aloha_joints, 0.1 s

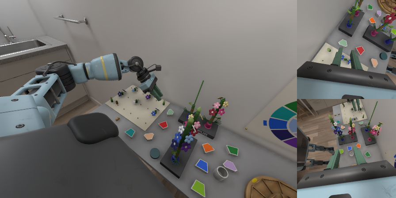R joints 114 43 -60 105 -62 80 -31, 463 -91 329, -8 67 -73, 99 12 0, 42. L joints 95 70 -71 95 -69 60 -48, 547 336 125, 27 -58 -77, -90 -44 2, 25. Torso joints 398. Base. Head 44 42. Camera 177 58 523, 53 52 -67, 70 -71 0
[1.651, 1.221, -1.233, 1.661, -1.200, 1.046, -0.840, 0.23, 1.986, 0.748, -1.055, 1.831, -1.087, 1.403, -0.537, 0.38, 0.398, 0.000, 0.000, 0.000, 0.774, 0.736]

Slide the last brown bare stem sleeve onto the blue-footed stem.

[1.589, 1.350, -1.224, 1.704, -1.172, 0.999, -0.856, 0.23, 1.986, 0.748, -1.056, 1.831, -1.088, 1.403, -0.537, 0.38, 0.398, 0.000, 0.000, 0.000, 0.774, 0.736]
